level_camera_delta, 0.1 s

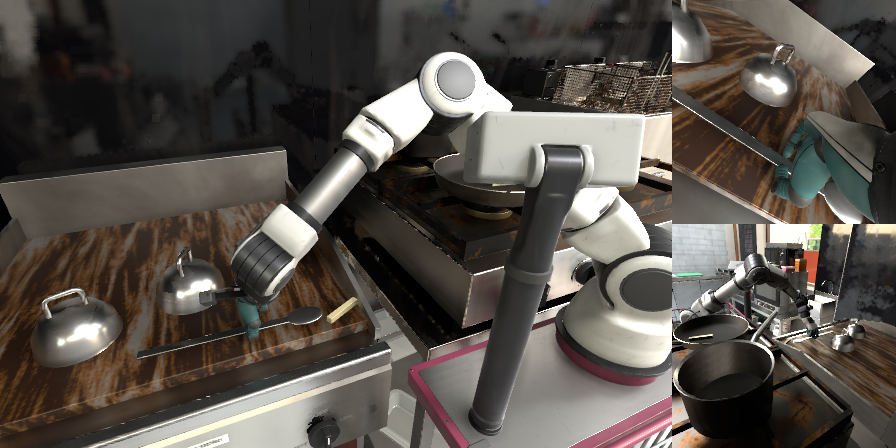R -166 497 519, -4 100 -5, -35 4 93, 6, tips 19 32 107, 19 60 108, 7 45 63, -10 43 55. Camera 497, 0 46 89, 100 1 0

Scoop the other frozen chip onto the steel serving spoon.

R500502500500500500503t500497500i499504501m500500500r500500500
